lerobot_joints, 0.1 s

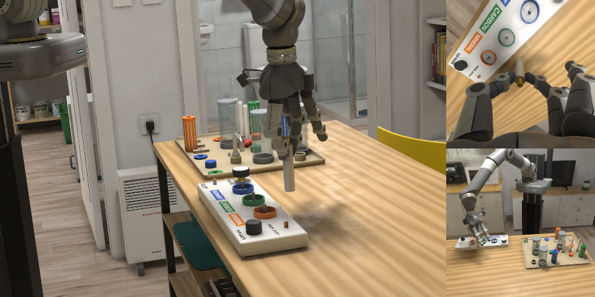R joints 8 58 -10 73 -2 58 -109, 713 -157 150, 1 3 -100, 33 95 3, 15, tips 0 -22 175, 30 96 176, 0 17 178, -30 103 174. Torso joints 893. Base. Camera 951 -1618 534, -24 94 -25, 97 23 -7
{"j1.pos": 8.1, "j2.pos": 57.9, "j3.pos": -10.2, "j4.pos": 73.4, "j5.pos": -1.9, "j6.pos": 57.9, "j7.pos": -108.8, "grip.pos": 10, "thumb_x.pos": 0.0, "thumb_y.pos": -21.7, "thumb_z.pos": 175.4, "index_x.pos": 30.3, "index_y.pos": 95.5, "index_z.pos": 175.9, "middle_x.pos": 0.0, "middle_y.pos": 16.9, "middle_z.pos": 177.7, "ring_x.pos": -30.3, "ring_y.pos": 102.7, "ring_z.pos": 173.6, "t1.pos": 893.4, "forward.pos": 0.0, "left.pos": 0.0, "turn_left.pos": 0.0}

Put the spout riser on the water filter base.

{"j1.pos": 14.1, "j2.pos": 60.7, "j3.pos": -8.8, "j4.pos": 66.7, "j5.pos": -5.3, "j6.pos": 62.6, "j7.pos": -117.8, "grip.pos": 0, "thumb_x.pos": 0.0, "thumb_y.pos": -12.6, "thumb_z.pos": 171.7, "index_x.pos": 30.3, "index_y.pos": 95.3, "index_z.pos": 176.0, "middle_x.pos": 0.0, "middle_y.pos": 1.6, "middle_z.pos": 171.3, "ring_x.pos": -30.3, "ring_y.pos": 107.8, "ring_z.pos": 170.1, "t1.pos": 893.4, "forward.pos": 0.0, "left.pos": 0.0, "turn_left.pos": 0.0}
